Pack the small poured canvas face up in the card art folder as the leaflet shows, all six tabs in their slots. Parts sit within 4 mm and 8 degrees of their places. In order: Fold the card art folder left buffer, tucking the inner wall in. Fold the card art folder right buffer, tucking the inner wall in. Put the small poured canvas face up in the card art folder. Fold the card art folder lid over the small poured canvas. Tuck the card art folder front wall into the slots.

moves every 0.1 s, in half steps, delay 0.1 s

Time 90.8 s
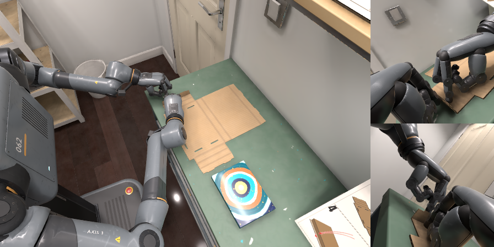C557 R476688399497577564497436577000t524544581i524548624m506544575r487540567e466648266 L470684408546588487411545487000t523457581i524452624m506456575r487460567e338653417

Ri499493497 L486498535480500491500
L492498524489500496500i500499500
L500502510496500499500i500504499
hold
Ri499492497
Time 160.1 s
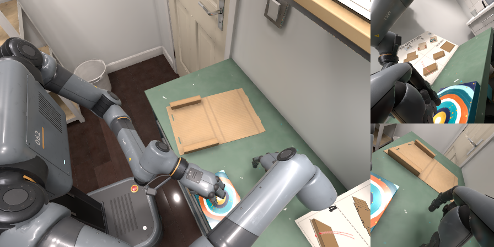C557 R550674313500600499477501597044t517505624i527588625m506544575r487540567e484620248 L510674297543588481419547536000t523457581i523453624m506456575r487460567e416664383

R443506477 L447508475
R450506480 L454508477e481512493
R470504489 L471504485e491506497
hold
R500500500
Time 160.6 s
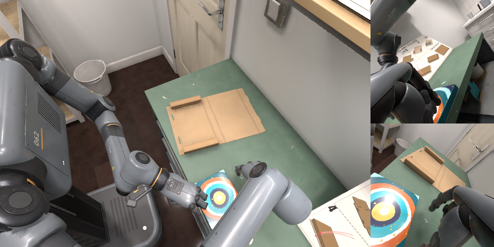C557 R537675308500600500477500597044t517505624i527588625m506544575r487540567e476621233 L498676291543588481420547536000t523457581i523453624m506456575r487460567e410668381

hold
hold
hold
R498498502
R498496502 L498500500
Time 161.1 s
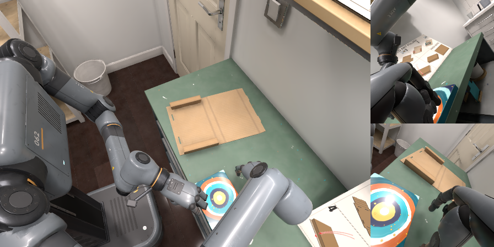C557 R538675308500600500477500597044t517505624i527588625m506544575r487540567e476621233 L499676291543588481420547536000t523457581i523453624m506456575r487460567e410668381

R500498502
hold
hold
hold
R500518500 L503518504
R498538498 L503536506
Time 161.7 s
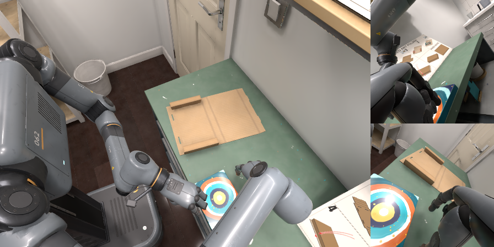C557 R538675309500600500477500597044t517505624i527588625m506544575r487540567e476621233 L498676291543588481420547536000t523457581i523453624m506456575r487460567e410668381

R498540498e501508504 L503538506
R500534498 L503532504
R498530498 L502530502
R496528499 L502526502
R493516497 L507516503
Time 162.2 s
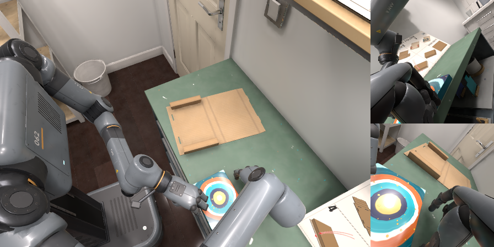C557 R537684308500600500476500597044t517505624i527588625m506544575r487540567e476623234 L499685292543588481419547536000t523457581i523453624m506456575r487460567e407669381

R489504494 L511506506
R485500492 L514500508
R485500492 L514498508
R483500493 L516498509500498500500
R483500495 L518500511i500498501
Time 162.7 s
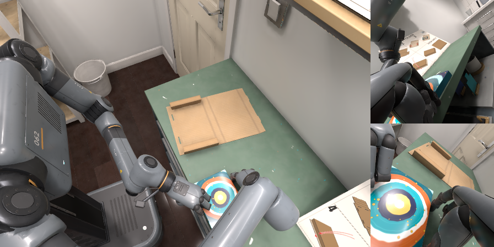C557 R535686307501600500476500597045t513504623i527588625m506544575r487540567e474624232 L502687293543588481420547536000t523457581i523456623m506456575r487460567e407669382

R483504495t506506501i500493500m500500498r500500499 Li500497501
Rt506512501i499487500m500500497r500500497 L515500514
Rt507514500i499483499
Rm500500497r500500497 Li501490504
R489504494t506502500i500495500m500500497r500500497 L512502512i501488505
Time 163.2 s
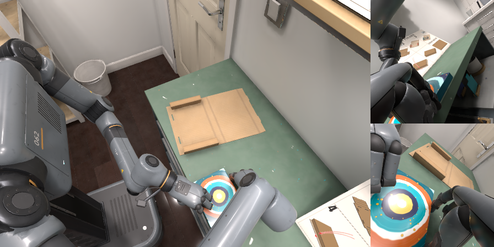C557 R534686307501600500477500597033t511513624i527583625m506544573r487540564e473623231 L503686293543588480419547536000t523457581i523463619m506456575r487460567e408668381

R491498495t505495500i500501500m500500497r500500497 L514496512i501486506
R493490497t505493501i500503500m500500497r500500497 L516488513i501484507
R495486497t505492501i500504500m500500497r500501498 L516480513i501483507
R493486497t505492501i500505500 L517480515i501482508e518490511
R494484499t505492500m500500501r500501501 L516480513i502482508
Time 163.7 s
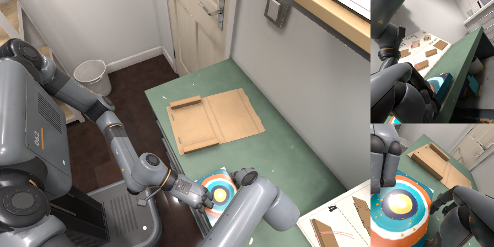C557 R535683307501600501477500597030t512516623i527580625m506544568r487541560e473623231 L503684293543588480419547536000t523456581i523462619m506456575r487460567e409668382

R494486499t506492500i501505500m500500502r500500502 L516480513i502481508
Rm500500503r500499503 Li502481507
Rm500500503r500499503 L514494512i502482506
R487504496t507493501 Li502481506
Rm500500502r500500502 Li502480506
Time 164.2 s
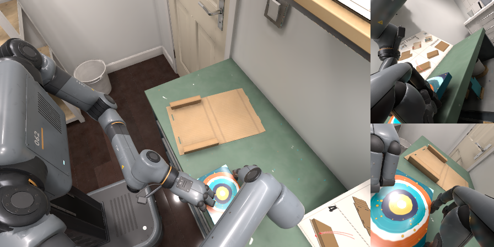C557 R536679307501600501477500597033t510513623i527582625m506544570r487540563e474622231 L504681293542588480419547536000t523457581i523459621m506456575r487460567e411667383

R485502496i500504500 L513494514
R483488505m500500501 L510478523i502479505
R481470519m500500501r500500501 L508462537
R473472543499502504500 L501464565502498498500i502479505
R467486567499504504500 L491478589502500498500
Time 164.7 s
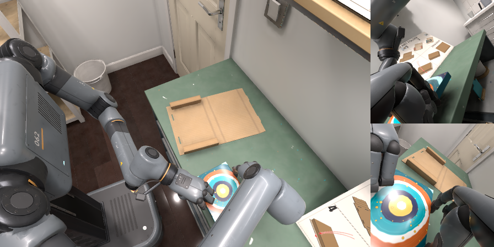C557 R535675310501600501477500597035t508512623i527583625m506544573r487540565e475620232 L503677296542588480419547537000t523457581i523455623m506456575r487460567e411666385

R461498582498506502500e514504522 L487490604
R458504586498506502500 L484496606502500500500i502479504
R458506584499506504500 L484496606502500498500e458482588
R458506584499506504500 L484496606502500498500e454476587
R458506586500506502500 L484496606502500498500i502479505e449470582
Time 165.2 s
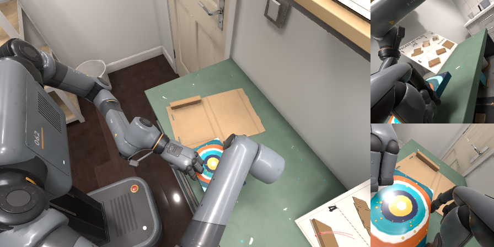C557 R529673332501600500481500598035t508512623i527584625m506544573r487540565e480622240 L496674319542588479421547539000t523457581i523454623m506456575r487460567e401665406

R456506589500506502500 L484496606502500498500
R456506589498506502500 L484496606502500498500i502479504
R456504589498506502500 L484498606504500499500
R456504589500506502500 L483498604504502499500
R456506589501506504500 L483496602i502479504
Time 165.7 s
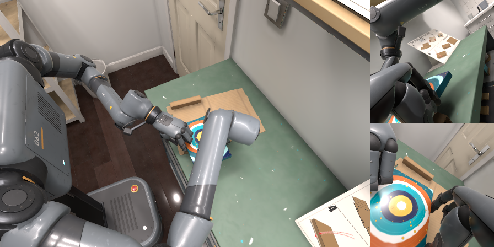C557 R522673356501600499488501599035t508512623i527584625m506544573r487540565e484625254 L488675345541588478422547541000t523456581i523453624m506456575r487460567e384655427

R456506589501506504500 L483496604502500498500i502479504
R458506584500506502500 L484498598502502498500
R462520561 L490512573i502479504
R472532535500502502500 L499524545
R478528514 L508518523
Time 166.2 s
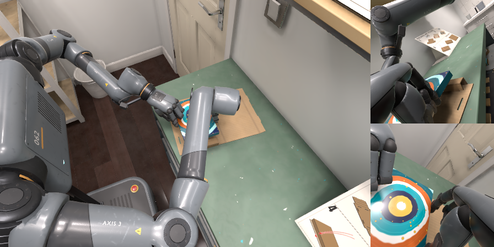C557 R515674378501600500493501600036t508512623i527584625m506544573r487540565e486628271 L480676369540589476423547543000t523456581i523453624m506456575r487460567e369637440

hold
hold
hold
R473510498500502502500e500500490 L503498508
R467514497e498504486 L495500507
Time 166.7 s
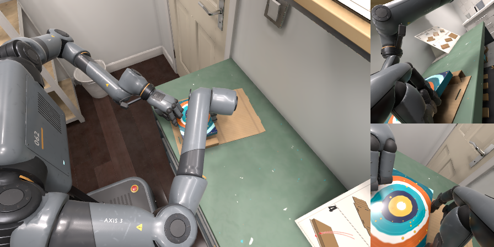C557 R515677379501600500493500600036t508512623i527584625m506544573r487540565e486629273 L480679370540589476423546543000t523456581i523453624m506456575r487460567e368637440

R471516497498502502500 L499506506
R478520500 L507510505
R482524501 L511514506
R482526501 L513514506
R482524501 L513514506
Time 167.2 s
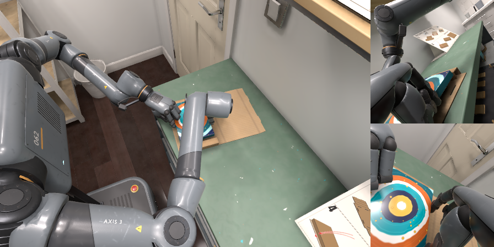C557 R513681379501600500495500600036t508512623i527584625m506544573r487540565e485630271 L477682371540589477423546543000t523456581i523453624m506456575r487460567e365638439

R482522499 L511512506
L511506506
hold
R482506501
hold
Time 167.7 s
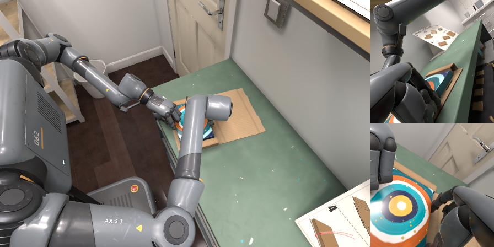C557 R513684379501600500495500600036t508512623i527584625m506544573r487540565e485631272 L478686371540589476423546543000t523456581i523453624m506456575r487460567e364640437

hold
R484508501 L513496506
R484512503 L515496508
R484516503 L515498506
R484516501 L513500506
hold
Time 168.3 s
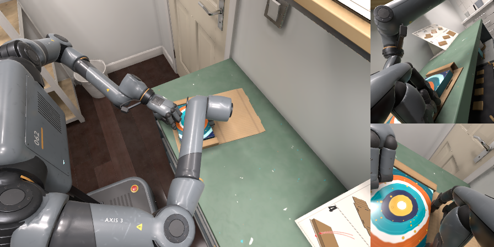C557 R513685379501600499495501600036t508512623i527584625m506544573r487540565e484632272 L478686371540589476423546543000t523456581i523453624m506456575r487460567e365640437

R482510499501500504500 Li502480504
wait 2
R484506501 L513494506
R484504501 L515492506
R486504500 L515492508
R486506500501502504500 L515494508
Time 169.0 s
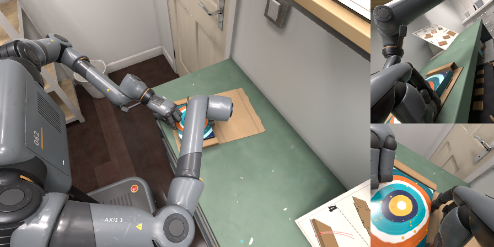C557 R513685379501600499495501600036t508511623i527584625m506544573r487540565e485632272 L478686371540589476423546543000t523456581i523453624m506456575r487460567e365640437

R484510501 L515496506
R482512499 L513498504
hold
hold
R488510502500490502500 L509498505
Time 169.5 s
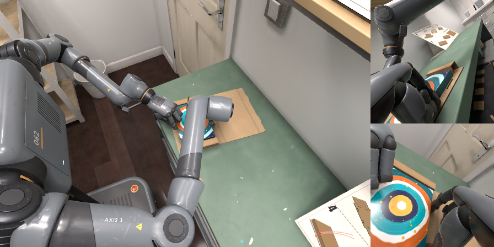C557 R514685379501600500497500600036t508512623i527585625m506544573r487540565e484632272 L479686371540589476423546543000t523456581i523453624m506456575r487460567e365640437

R495508505500482502500 L507498505
R501506506500480502500 L505498503
R507504505500480502500 L502498502
R509502505500486502500 L498498500
R509496505t503497500 L492494499i501488502
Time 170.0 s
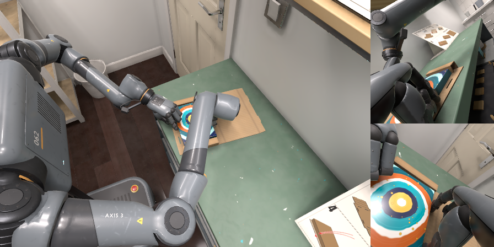C557 R515686380500600500483500598040t514508624i527585625m506544573r487540565e485631277 L478687371540589477423546543000t523456581i524446626m506456575r487460567e365641437

R507476503500502500500 L491482497i501492501
R506458501500508500500t501498500i500502500m500500502r500500502 L493474497i500502499
R510454500500516500500 L493470497i499511497
R514458502500524500500r500500501 L495468497i499512497
R515460504500530500500 L498468498i499507498
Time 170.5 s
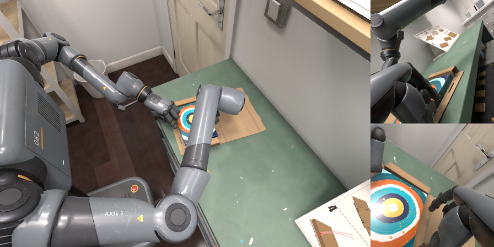C557 R518679381500600500487500599044t517505624i527587625m506544574r487540567e486628277 L476682371541588477423547543000t523456581i524445626m506456575r487460567e363639438

R514466502500530500500 L498472500
R510478500500518500500 L498482500
R502492502500506500500
hold
hold
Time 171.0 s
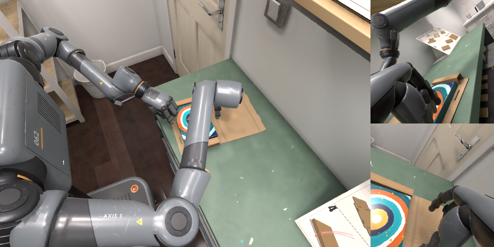C557 R521671381500600500507500600045t517505624i527588625m506544575r487540567e487626275 L476676371541588477423547543000t523456581i524452624m506456575r487460567e363635440

hold
hold
R500502498
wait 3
Rt504502500i500503499m500500501
Rt529517500i502518496m500500515r500499506
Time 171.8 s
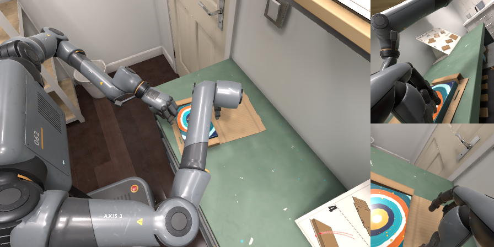C557 R521672381500600500507500600045t517505624i527588625m506544575r487540567e487626275 L476676371541588477423547543000t523456581i524452624m506456575r487460567e363635440

Rt552543488i503532490m500529544r500509533
Rt552566470i505542481m500581543r497550552
Rt522577455i504533480m500601514r492593531
R500500500t492561460i502519485m500578487r491595498
Rt482535477i501508493
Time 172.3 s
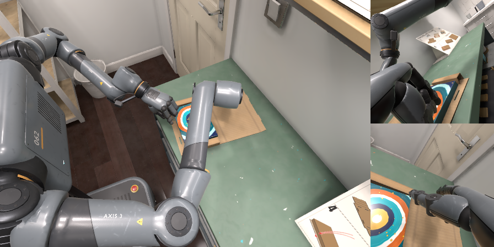C557 R521672381500600500507500600036t578579589i532634606m506629619r482605620e487626275 L476676371541588477423547543000t523456581i524452624m506456575r487460567e363635440

Rt491510493i500499501m500508494
Rt496494506i497477517m500480512r500496503
Rt492480512i494445527m500433515r505452521
Rt481467512i492424520m500404483r508410502
Rt469457503i493429504m500422457r507410464
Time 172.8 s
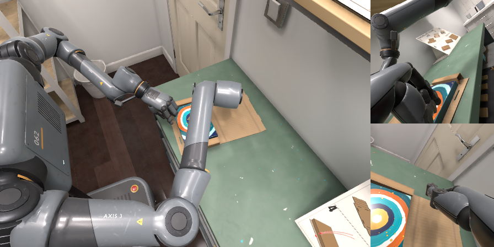C557 R521672381500600500507500600000t559589584i529604624m506603625r481615617e487626275 L476676371541588477423547543000t523456581i524452624m506456575r487460567e363635440

Rt469462494i496457496m500462458r504445452
Rt480478494
Rt489489495i500502500m500498493r500498490
Rt491495496i501507503m500500495r500499494
Rt495512508i501508503m500500496
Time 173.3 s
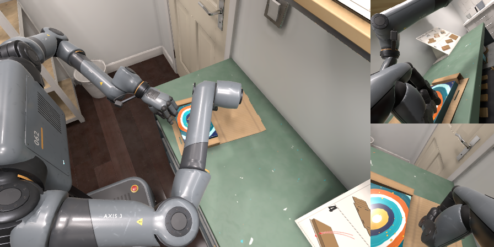C557 R521672381500600500507500600000t535549585i523536619m506544578r487540572e487626275 L476676371541588477423547543000t523456581i524452624m506456575r487460567e363635440

Rt495512508i501507503
Rt493501513i501507503
Rt491489517i501507503
Rt491487518i501507503
Rt490487517
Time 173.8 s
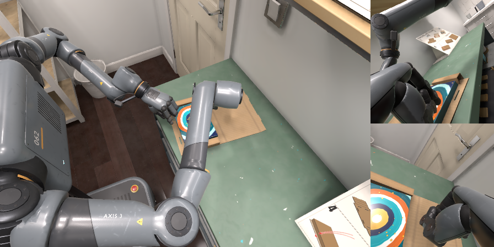C557 R521672381500600500507500600000t535556593i523544623m506544575r487539568e487626275 L476676371541588477423547543000t523456581i524452624m506456575r487460567e363635440

Rt490485518i501507502
Rt490483518i501507502
Rt489483518i501507502
Rt489482518i501507502
hold
Rt488481517i501507502
Rt488479517
Rt494519491
Rt494521489
Rt494522486i501508502
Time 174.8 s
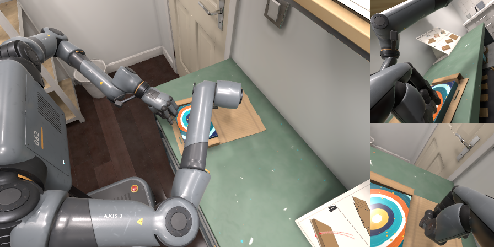C557 R521672381500600500507500600000t536557604i524550625m506544575r487539568e487626275 L476676371541588477423547543000t523456581i524452624m506456575r487460567e363635440

Rt495519484i501508502
Rt494517486i501508501
Rt494515487i501508501
Rt494514488i501508501
Rt494513489i501508501
hold
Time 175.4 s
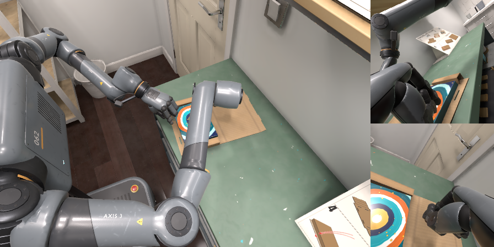C557 R521672381500600500507500600000t537569602i525562628m506544575r487539568e487626275 L476676371541588477423547543000t523456581i524452624m506456575r487460567e363635440

Ri501508501
Rt494511489
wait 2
Rt491492486i499485496r500501499
Rt490474481
Rt491477481i499488496
Rt491486483i500501500
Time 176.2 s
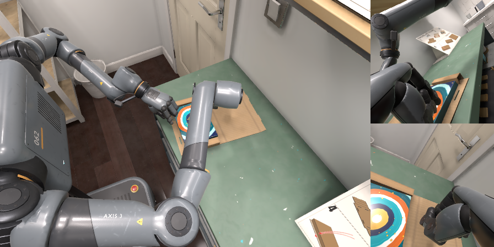C557 R521672381500600500507500600000t535552596i523541622m506544575r487540567e487626275 L476676371541588477423547543000t523456581i524452624m506456575r487460567e363635440

Rt492495488i501509504
Rt493497489i501512505
Rt493496490
hold
Rt495498493i501513506
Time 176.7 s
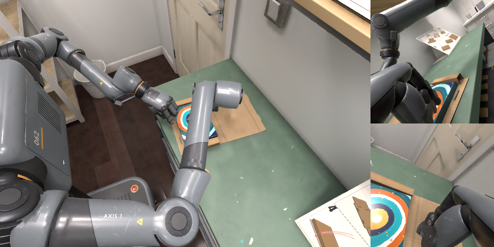C557 R521672381500600500507500600000t534541589i522535618m506544575r487540567e487626275 L476676371541588477423547543000t523456581i524452624m506456575r487460567e363635440

Rt499499496i502520508m500500501
Rt508510500i504548511m500500515r500499506
Rt520526501i507579502m500529544r500509533
Rt527541498i509587476m500581542r497550552
Rt520546489i507565468m500601514r492593531
Rt506538484i504533476m500578487r491595498
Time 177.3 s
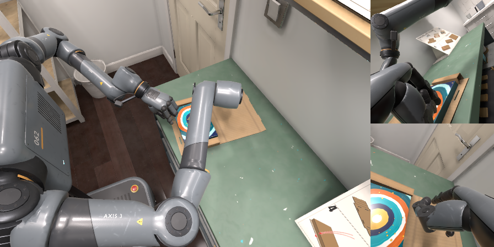C557 R521672381500600500507500600020t560570589i531622616m506592626r486563613e487626275 L476676371541588477423547543000t523456581i524452624m506456575r487460567e363635440

Ri501512488r494560478
Rt495509496m500508494r498521484
Rt496499505i499495505m500482511r501495504
Rt494490513i498482516m500426514r505447521
Rt486484516i497478518m500397478r509404498
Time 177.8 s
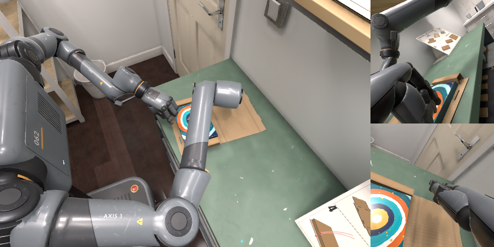C557 R521672381500600500507500600023t560598578i533639601m506636615r479638604e487626275 L476676371541588477423547543000t523456581i524452624m506456575r487460567e363635440

Rt478483514i497477515m500418444r507408457
Rt482487508r504447442
Rt489493502i499490504m500495472
Rt496496502m500501493
Rt497498502m500500497r500500494
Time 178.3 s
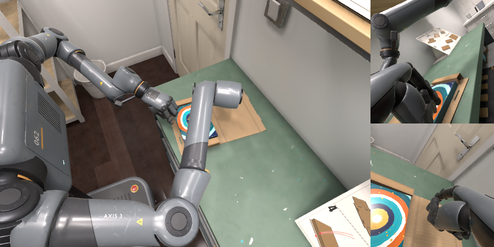C557 R521672381500600500507500600000t538579594i530611620m506540566r487537564e487626275 L476676371541588477423547543000t523456581i524452624m506456575r487460567e363635440

Rt506499500
Rm500500499
hold
Rt506500498
Rt506500498
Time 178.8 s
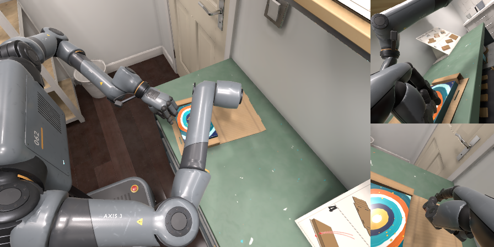C557 R521672381500600500507500600000t543577594i530610620m506540564r487537559e487626275 L476676371541588477423547543000t523456581i524452624m506456575r487460567e363635440

Rt506500498
Rt504501498
hold
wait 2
Rt496495506
hold
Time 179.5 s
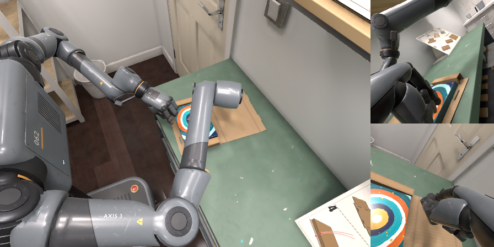C557 R521672381500600500507500600000t551578591i530610620m506541564r487537559e487626275 L476676371541588477423547543000t523456581i524452624m506456575r487460567e363635440

Rt495496506
Rt494498504
Rt493499503
Rt493500502
Rt493500502
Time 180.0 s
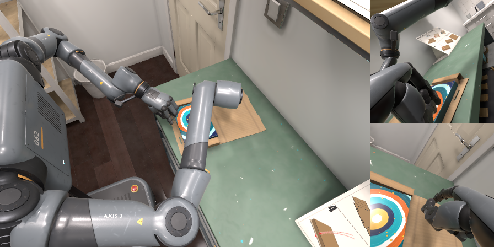C557 R521672381500600500507500600000t542573599i530610620m506541564r487537559e487626275 L476676371541588477423547543000t523456581i524452624m506456575r487460567e363635440

Rt493500501
Rt493500501
Rt493501500
Rt493501500
Rt494501500
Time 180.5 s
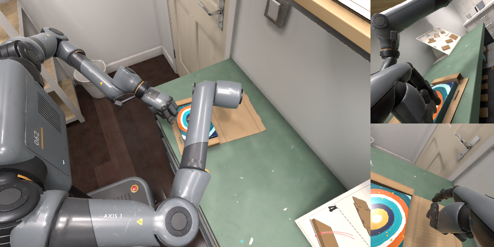C557 R521672381500600500507500600000t531574600i530610620m506541564r487537559e487626275 L476676371541588477423547543000t523456581i524452624m506456575r487460567e363635440

hold
Rt505500502i501506498m500499505r500500501
Rt518506498i502517491m500506536r501498516
Rt527513491i502522486m500548561r499521551
Rt526520482i503522483m500598542r495574556
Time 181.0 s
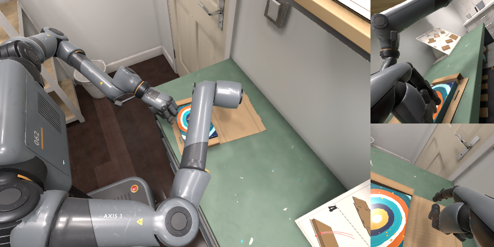C557 R521672381500600500507500600000t533575602i530617618m506538574r487536563e487626275 L476676371541588477423547543000t523456581i524452624m506456575r487460567e363635440

Rt515523476m500602507r491606522
Rt501519480i501508492m500565482r492588489
Rt499509490i501505495r497533486
Rt499500500i499493507m500502498r499505496
Rt500485509i496463525m500465515r503475514
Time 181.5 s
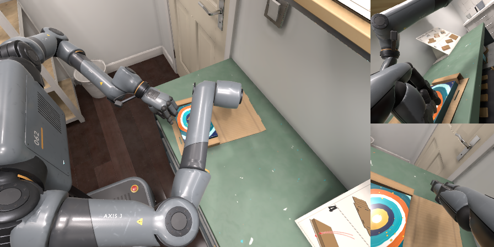C557 R521672381500600500507500600024t557602575i533640600m506645609r479638603e487626275 L476676371541588477423547543000t523456581i524452624m506456575r487460567e363635440

Rt492472512i493430528m500416504r506434510
Rt480460508i492420515m500407471r508410477
Rt470456499i495444502m500436452r505430452
Rt476468495
Rt485483495i499491498r500494479
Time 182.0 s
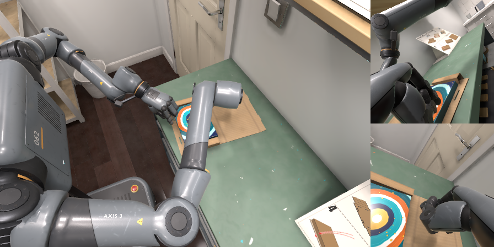C557 R521672381500600500507500600000t540564586i524558627m506548591r487546591e487626275 L476676371541588477423547543000t523456581i524452624m506456575r487460567e363635440

Rt493495496m500499495r500499493
R504500497502502500500t496498498r500500496 L505500505
R523502482505514495500e500500474 L529494529504490501500
R545504466511528492500t499499499i500498499 L554490556509478503500
R554504460513534492500t499499499i500497499 L566488568511474504500e539500505
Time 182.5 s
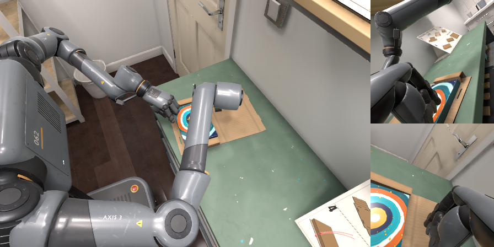C557 R523672380501600501511499599000t525545582i524550625m506544575r487540567e487626273 L478675374541589480421546541000t523456581i524452624m506456575r487460567e364635440

R554506460513534492500i500498500 L569488569511472506500e546498506
R552508461513534492500i500498500 L569490569511474504500e549502502
R548508461512534490500 L571494569511476504500
R542510462508534486500 L571500569513478504500
R535514466504534485500 L572502567513478506500
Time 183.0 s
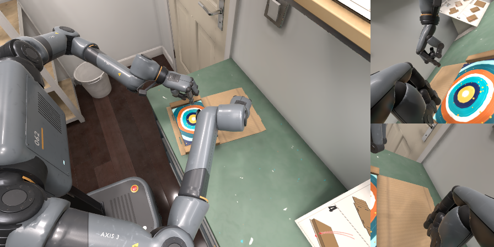C557 R538673369512599511542485590000t524544581i523547624m506544575r487540567e484631261 L497673394539592498411538525000t523456581i524452624m506456575r487460567e377635441

R529516469499534484500 L572506567513478506500
R525516469497534484500 L570506567513480504500
R523516470497534484500 L570512563513482504500
R523520470497534482500 L571518557511482504500
R522522472497532484500 L567530545511484502500
